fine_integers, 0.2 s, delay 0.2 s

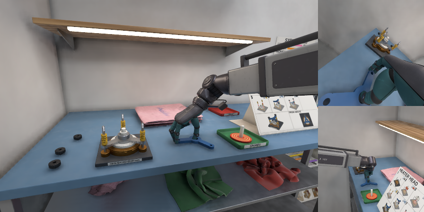R 565 221 17, 1 -1 -100, -4 100 -1, 60, tips 15 9 122, 24 84 123, 6 84 123, -7 29 64, -16 31 57. Base. Camera 68 422 291, 95 -18 -26, -18 -98 2
56459,22121,1685,-562,31288,-193,5991,1490,934,12226,2377,8409,12295,571,8441,12310,-744,2883,6434,-1647,3096,5668,0,0,0

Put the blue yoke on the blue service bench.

56449,22093,1265,-555,31278,-215,4603,1573,939,12224,2378,8508,12295,663,8434,12301,-780,2864,6352,-1647,3096,5568,12,6,0
